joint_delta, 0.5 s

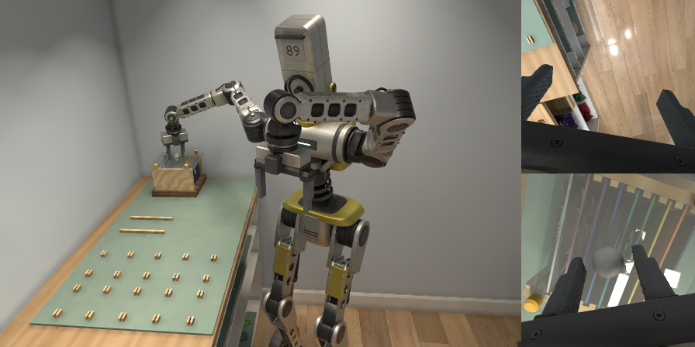R joints 69 130 -96 80 -84 67 70, 9 -732 173, -10 -18 -98, -87 50 0, 50. L joints 134 26 -122 67 -51 98 -147, 500 197 431, 0 0 -100, 0 100 0, 110. Torso joints 448. Base. Camera 1169 655 860, -72 -56 -41, -60 80 -4

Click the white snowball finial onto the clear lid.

R452592618618515582539500
